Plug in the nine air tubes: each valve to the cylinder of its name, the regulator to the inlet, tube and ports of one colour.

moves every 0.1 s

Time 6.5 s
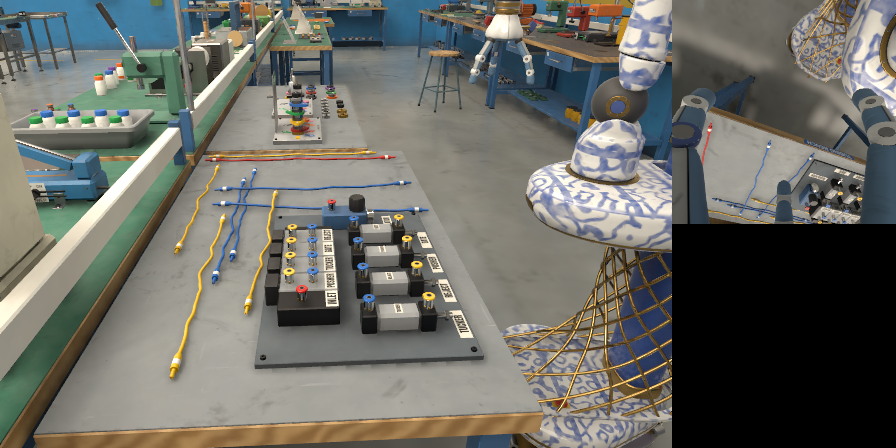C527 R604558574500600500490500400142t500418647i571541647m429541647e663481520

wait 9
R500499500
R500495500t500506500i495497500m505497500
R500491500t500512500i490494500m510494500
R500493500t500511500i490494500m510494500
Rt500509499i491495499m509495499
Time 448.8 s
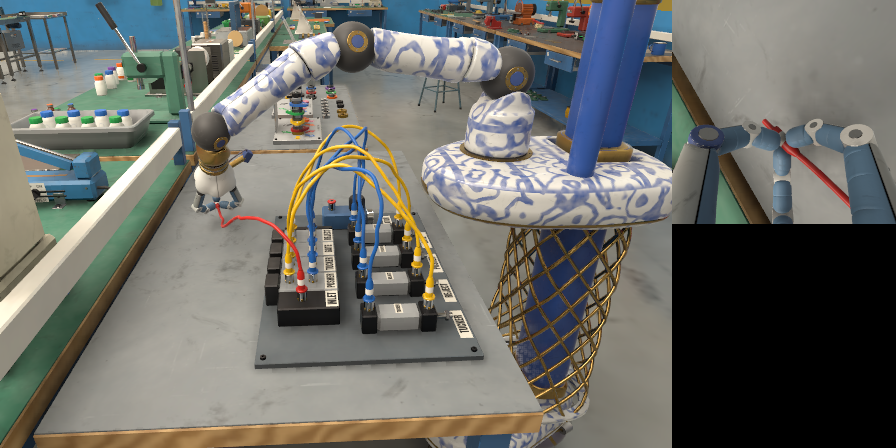C527 R427619511484585551525553419009t500487630i511504632m488505632e506533505

hold
hold
R504491498
R508481495
R511471491499500498500t500500501
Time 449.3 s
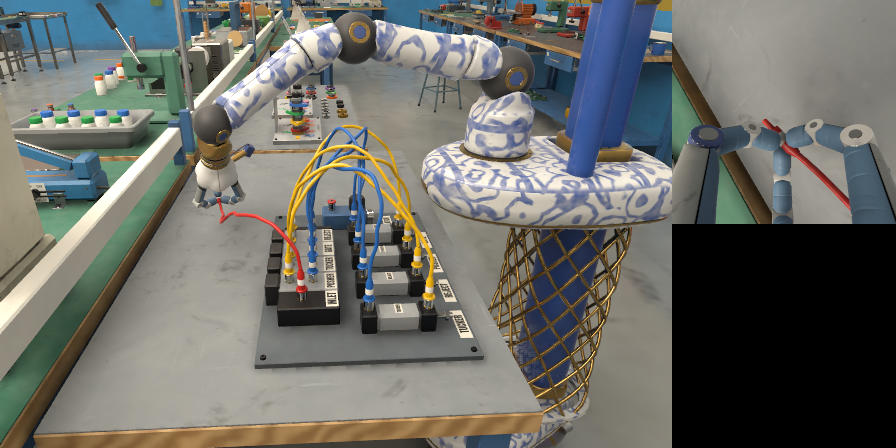C527 R429614510484585551525553419009t500487629i511505632m488505632e507529505

R514464489498500494500m508498495
R518457487495500485500
R522452485491499478500
R525452484485498474500
R528454485481497473500
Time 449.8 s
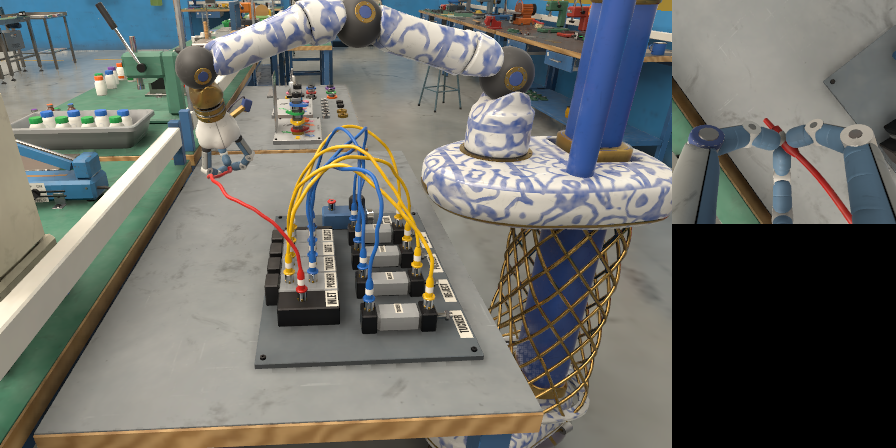C527 R440592501511593535540528413009t500487630i511505632m488504632e509521506

R530457487476496475500
R531461487472496478500m509499495
R534466490470497481500
R537472493469497482500e503489543
R540479497469498482500i492498494
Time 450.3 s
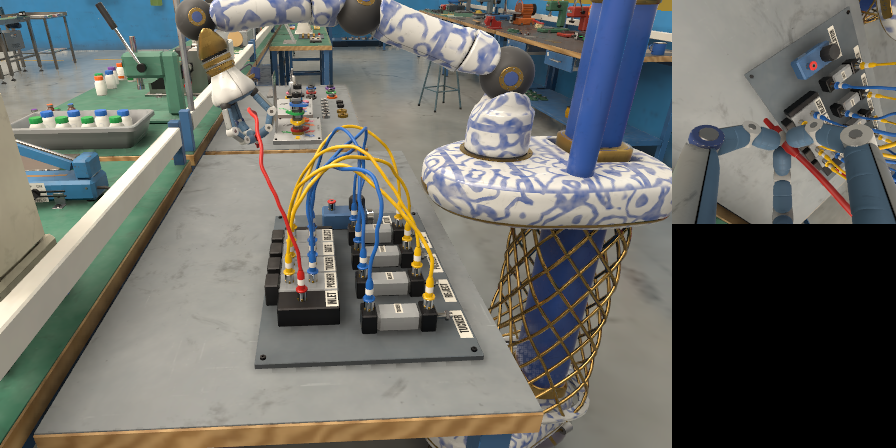C527 R458574494542590491547470417009t500487630i511505632m488505632e510517519

R543487502468498483500
R548495506466499487500
R552503510466500491500
R555514511469502496500
R551525509475503499500
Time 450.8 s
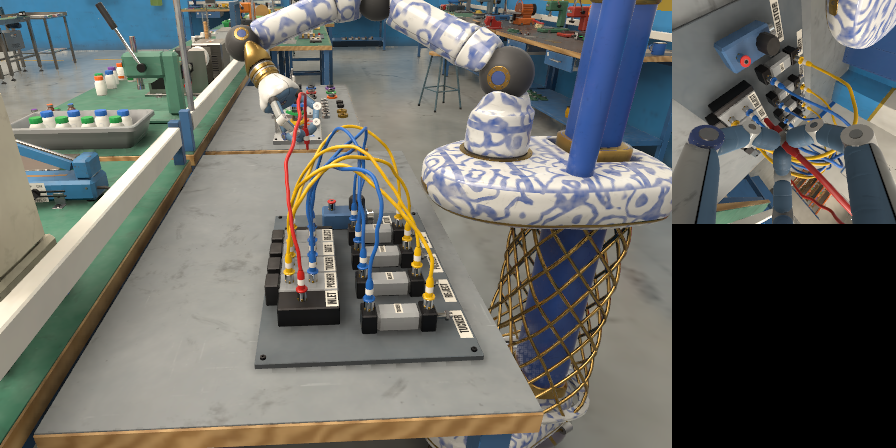C527 R484576496553566448541425447009t500487630i512505632m489504632e522512553

R539534504485502500500i491498494
R524540500
R513539497
R508535498
R504527499m509500494
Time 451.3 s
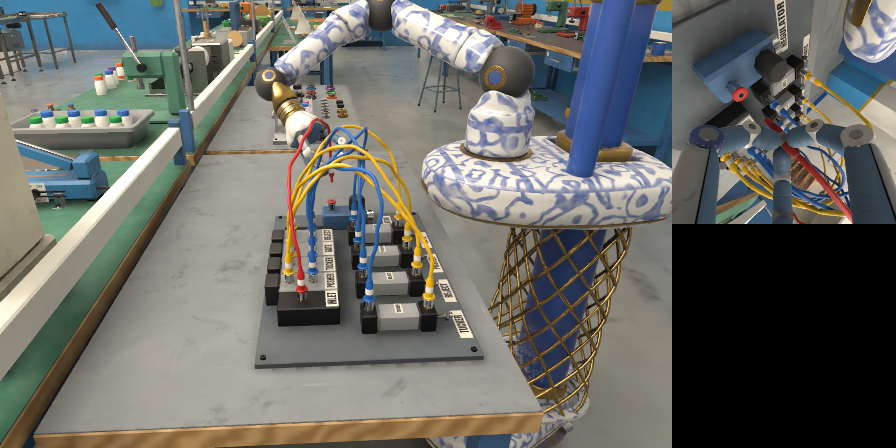C527 R494595496553561441540421454009t500487630i512505632m489504632e526519564

R501520500
R500510500
Rm509500495
R501500500
R500500500
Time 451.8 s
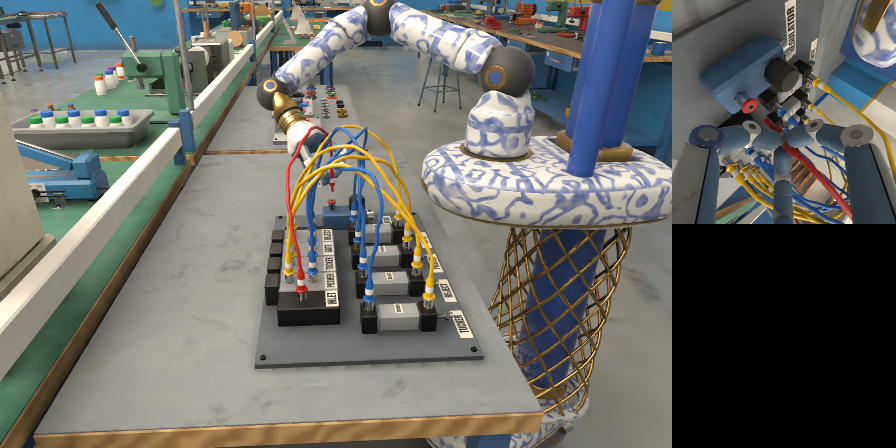C527 R494599496553561441540421454009t500487630i512505632m489505632e525522564

hold
hold
hold
hold
hold
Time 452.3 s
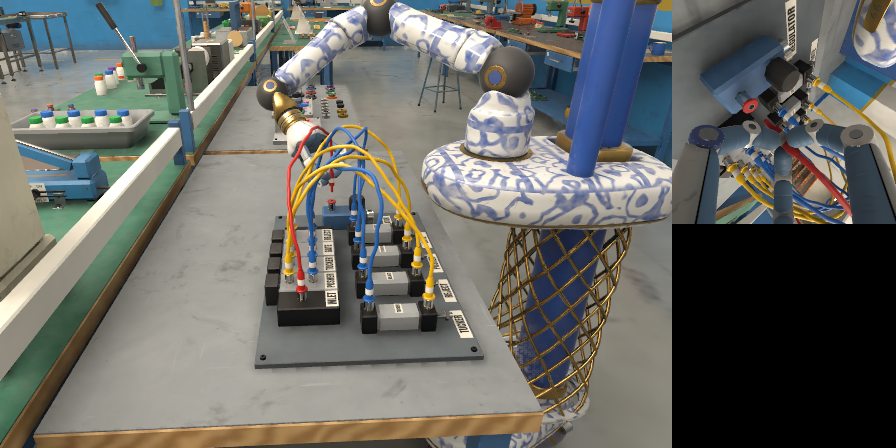C527 R494599496553561441540421454009t500487630i512505632m489505632e525522564

hold
R500506503501500501500
R499511506502500502500
R499511505t500500501
R500509501
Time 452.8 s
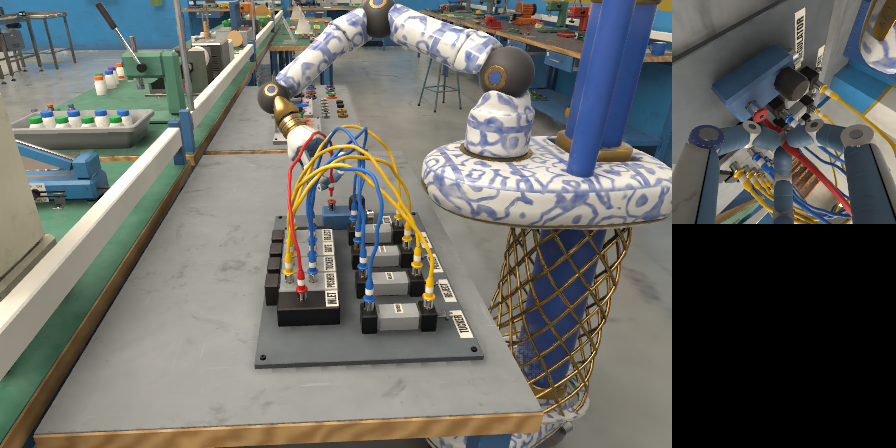C527 R494602498552563442542423452009t500487630i512505632m489505632e524523564

R501507497
R501505495
R500504497
R500503500
R500502501
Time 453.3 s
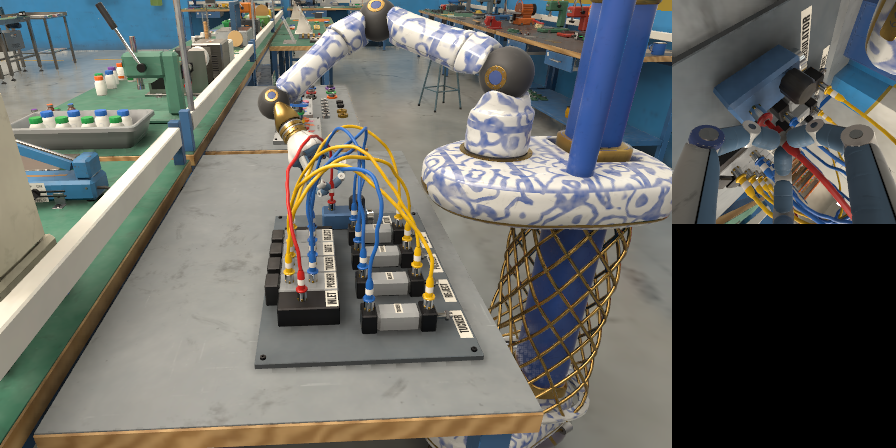C527 R494605496552563442542423452009t500487631i512505632m489505632e523524564

hold
R500500500
hold
R500500500501500501500
R500500500505498504500e501493498
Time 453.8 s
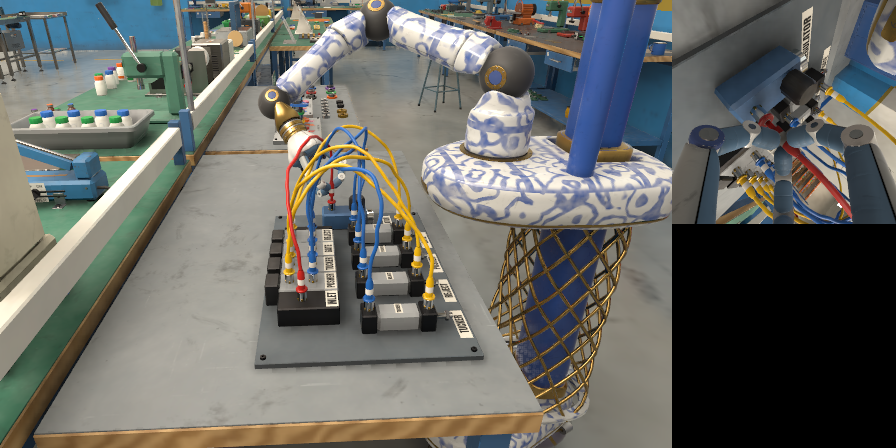C527 R494605497551565443543424451009t500487631i512505632m489506632e523524564

R500500500509496508500
R500500500510493511500t500501498i492497495m507497495
R500500500510491512500
R500499500510489512500t500501499
R501499499510488512500
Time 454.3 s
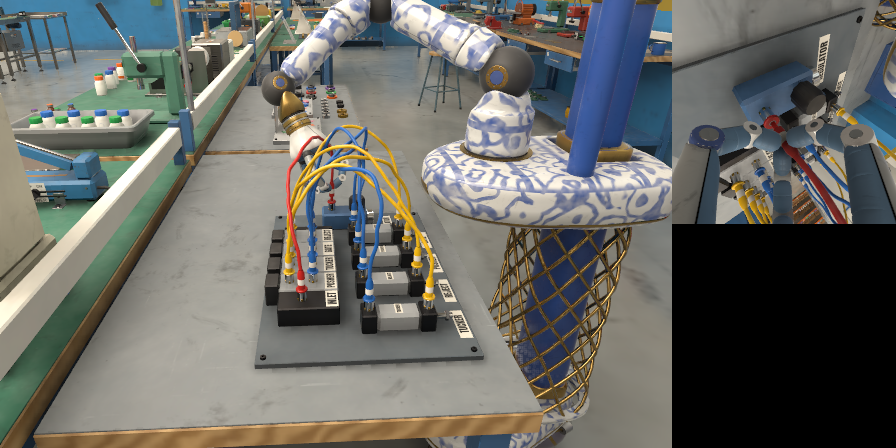C527 R494605497544582464563443447008t500488629i512505632m488505632e524514558

R500500499509486512500
R500500500508485513500
R500500500507484513500
R501500499507484514500
R501500499506483514500
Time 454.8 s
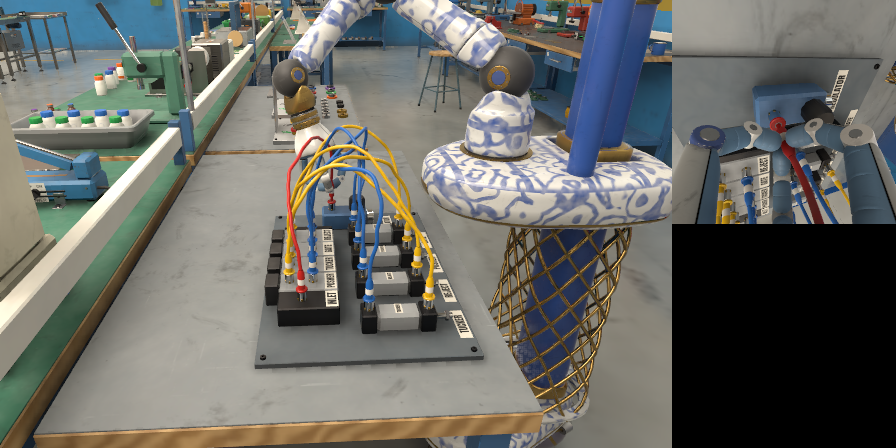C527 R494606497530595487587468462008t500488629i512504632m488504631e526503550

R501500500505482515500
R501500500504481515500
R501500500503480515500
R501500499502479515500
R500500500501480514500
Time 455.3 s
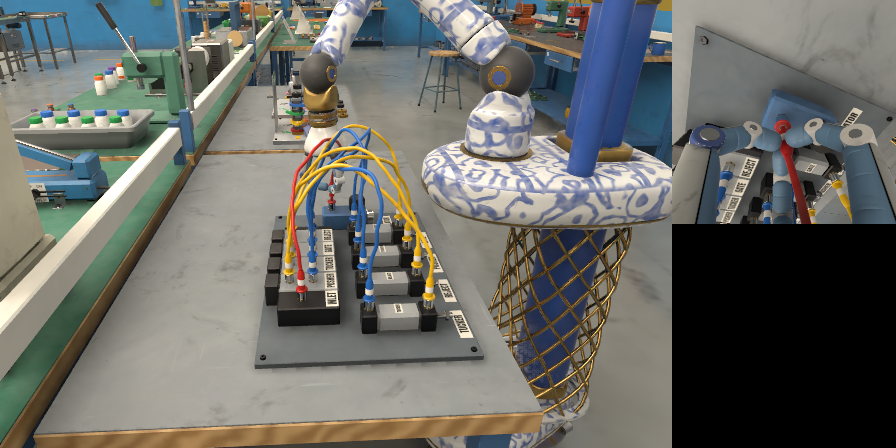C527 R493606497506600500600494495008t500488630i512504632m488504631e531493545

R500500500500486509500
Rm508498496
hold
hold
hold
hold
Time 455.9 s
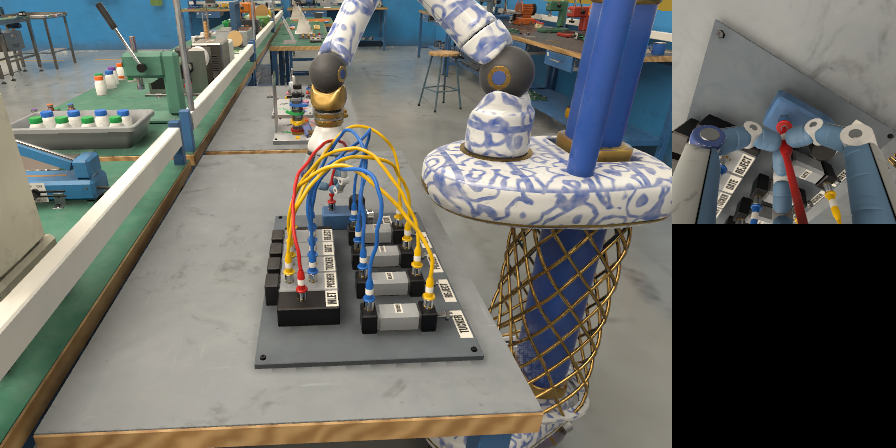C527 R493606497501600500600499503008t500488630i512504632m488504632e533491544

hold
hold
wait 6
R499501499t500501499i491498494m509497494
R499501499500500501500t500504498i488496492m513495492
R499502499i487496491m513495491
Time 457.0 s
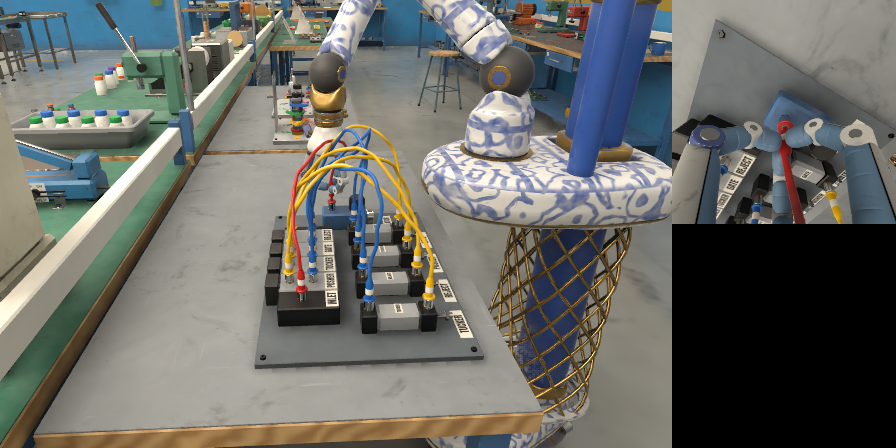C527 R493606497500600500600500503008t500489629i511504631m488504631e533491544

R499503500t500503498
R499505500
R499506500m514495491
hold
hold
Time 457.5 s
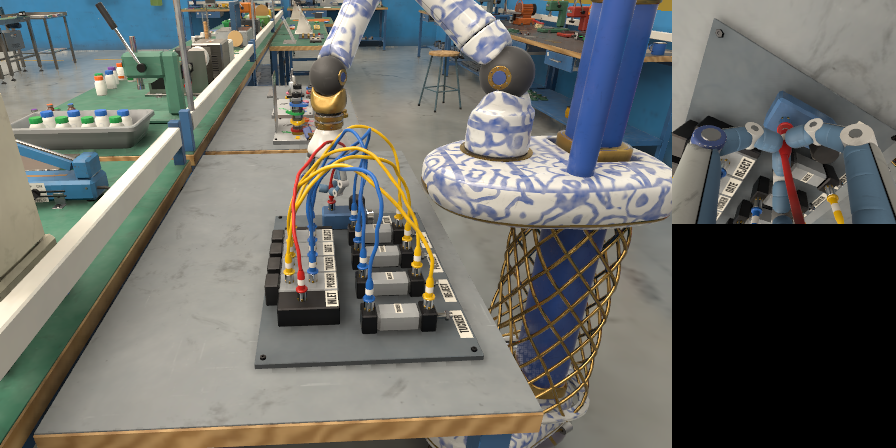C527 R493607497500600500600500503007t500490629i512504631m488504631e532491543

hold
R500502500t500507495i481492485m519492485
Rt500511492i477490479m523490479
R500503500m524490479
R499504500
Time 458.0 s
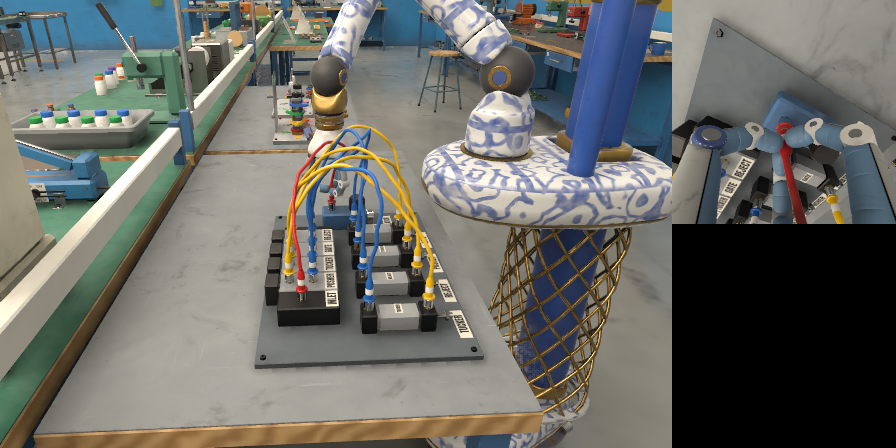C527 R493607497500600500600500503007t500490628i512504631m488504631e532491543

R499506500i476490479
R499507500
R499508500
R499510500
R499512500
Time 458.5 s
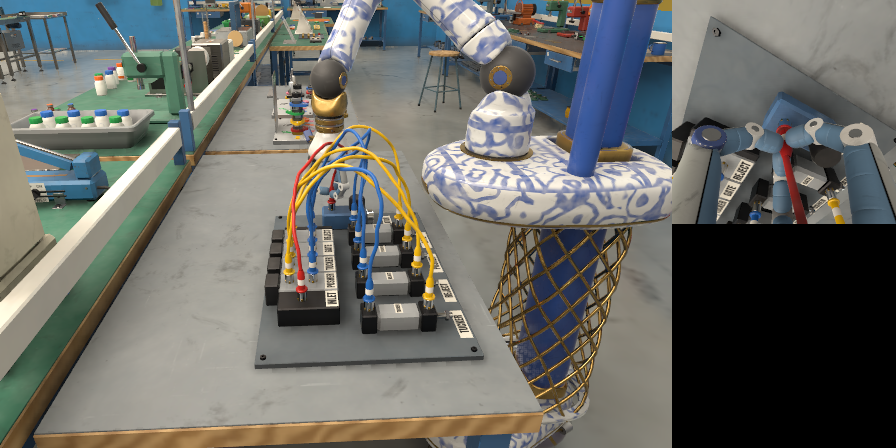C527 R493609497500600500600500503007t500490628i512504631m488505631e531492543

R499511500
hold
hold
R500507501
R500505501t500508495i481491485m518491486
R499504501t500503498i493497496m507497496
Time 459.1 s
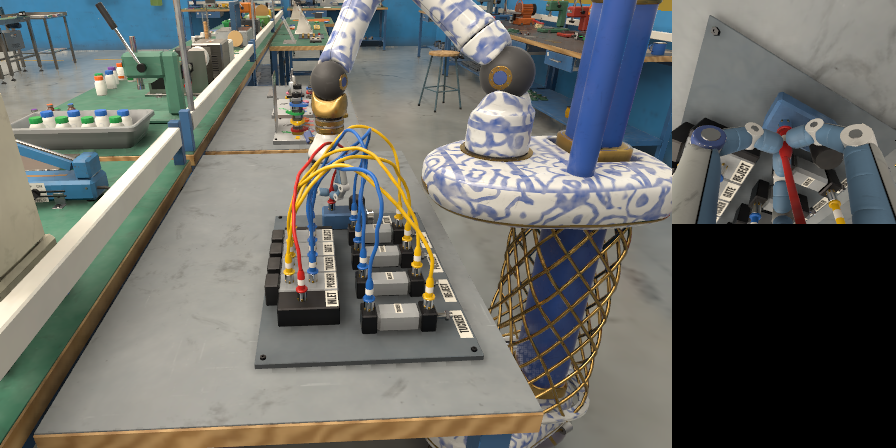C527 R493609497500600500600500503007t500490628i512504631m488504630e531492543

Rt500499500i499500500m501500500
Ri501501500m499501500
Rt500497500i502501500m499501500
Rt500497500i502501500m498501500
R501501500t500498500i502501500m499501500
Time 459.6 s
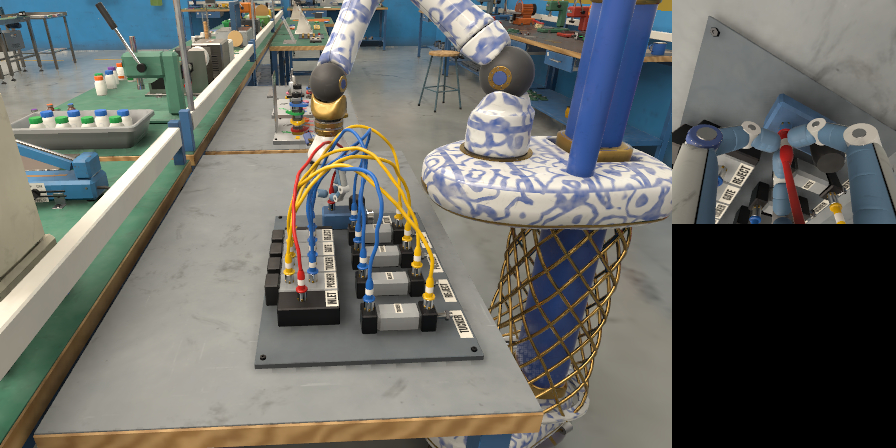C527 R493610497500600500600500503012t500487628i513505631m486505631e531493543

hold
R500499500t500499500i502501500m499501500
R500495500t500494503i505504501m495504501
R500492500t500492504i505505501
R500493500m496504502
Rt500496502
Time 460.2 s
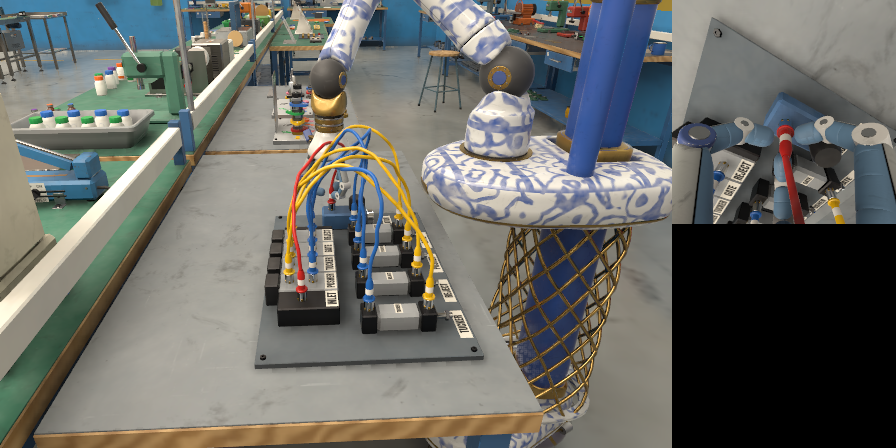C527 R493608497500600500600500503025t500480631i519510632m481510632e532492543

hold
Rm499501500
R500499500
R494497500
R486495499
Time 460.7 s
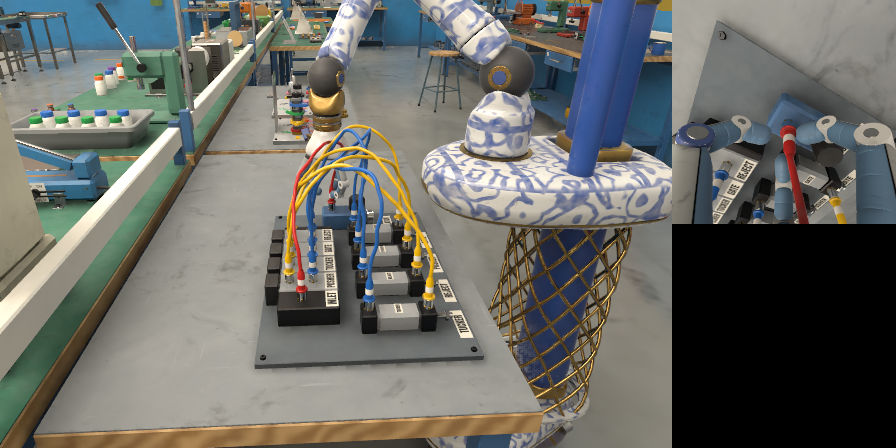C527 R491607497500600500600500503029t500478632i519511632m480511632e532492543

R479492500
R474490503500501500500
R471488510
R468486516500502500500t500499500
R468483523500503501500
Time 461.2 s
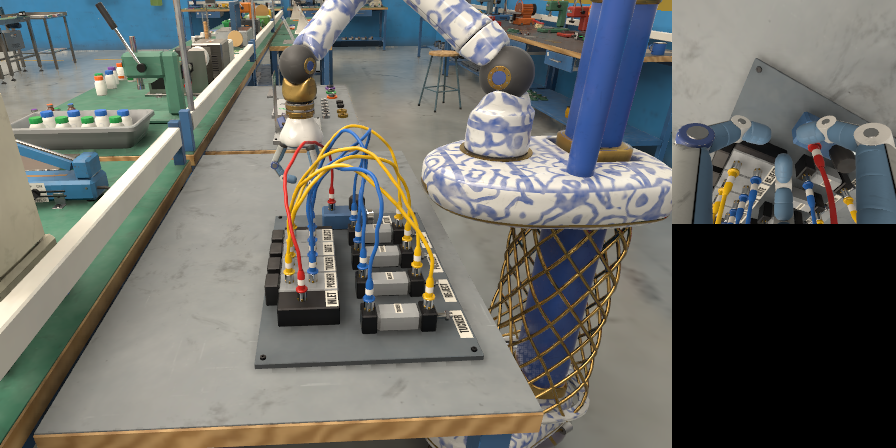C527 R477601502501600500600499500029t500477632i519511632m480511632e529495545

R469480528500504501500
R471476533500505500500
R472474536500505500500
R474472538501507500500e505502512
R476471538501508501500
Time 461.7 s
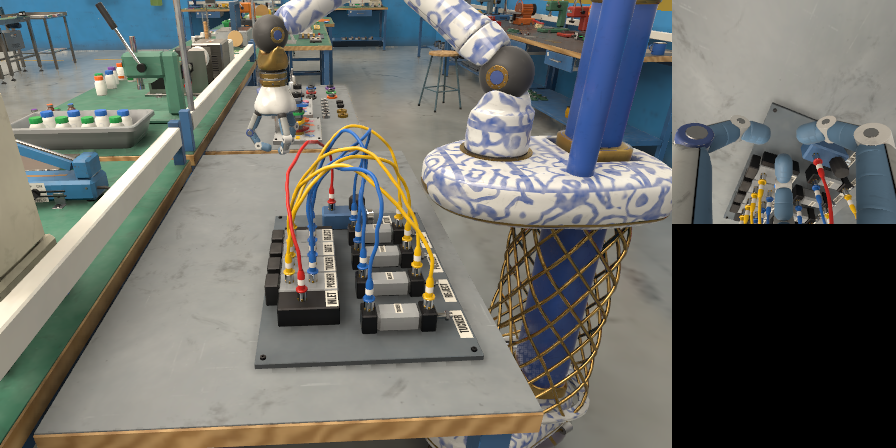C527 R463588520500600500600500490029t500477632i519511632m480511632e531497551

R479472535500508500500
R482475531500508500500
R486480525501507500500
R489484519501505500500
R493490511501503500500
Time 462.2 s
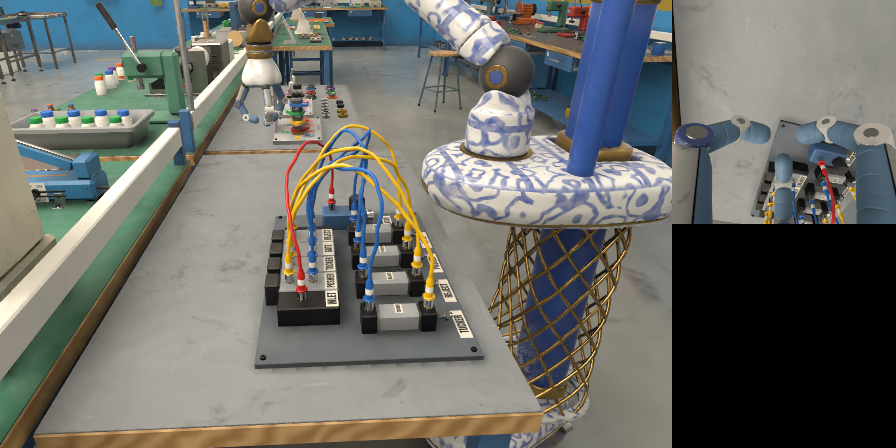C527 R455576534500600499598500478029t500477632i519511632m480511632e532498554

hold
hold
hold
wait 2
R500501500
hold
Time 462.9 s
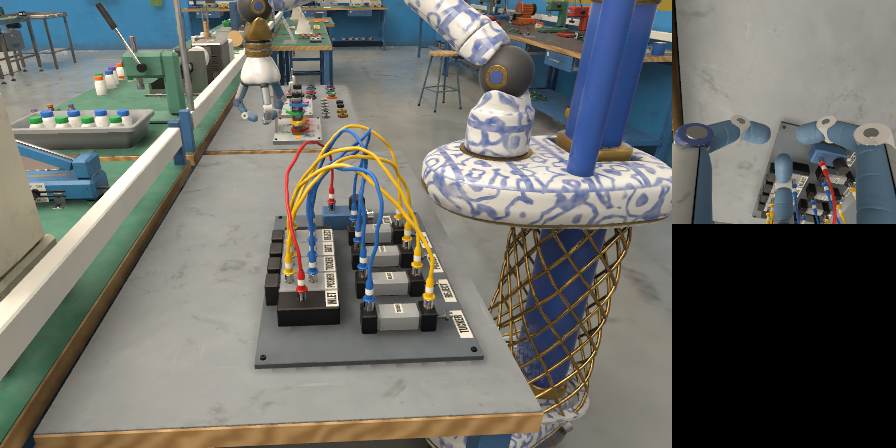C527 R455576534500600500598500478029t500477632i519511632m480511632e532498553

hold
hold
hold
hold
hold
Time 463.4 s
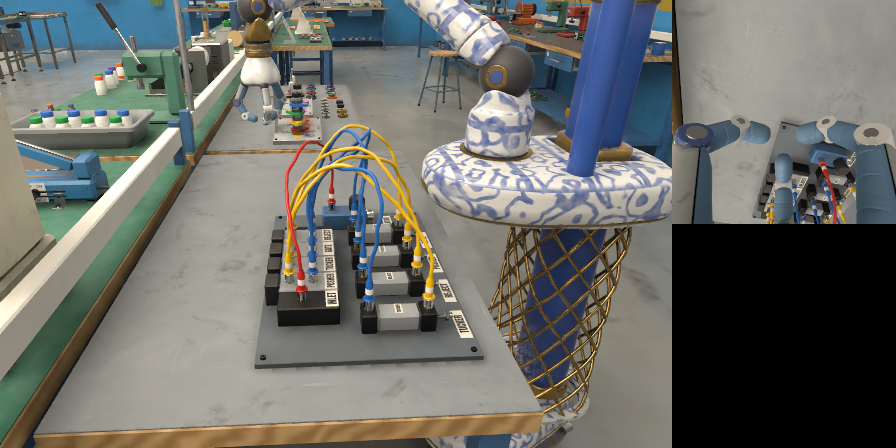C527 R455577534500600500598500478029t500477632i519511632m480511632e532498553

hold
hold
hold
hold
hold
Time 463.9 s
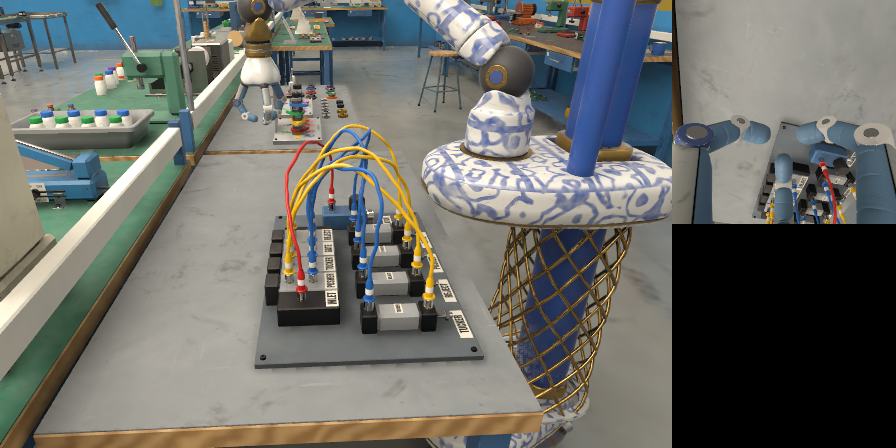C527 R455577534500600500598500478029t500477632i519511632m480511632e532498553

done
